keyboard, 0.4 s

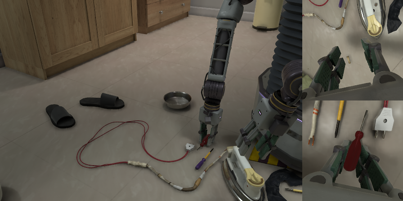R 224 733 965, -6 100 -7, -79 0 61, 25. L 269 495 609, -29 95 13, 96 28 5, 50. Camera 756, -1 49 87, 100 2 0

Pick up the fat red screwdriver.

R> d12 f1 w16 x6 L> x1
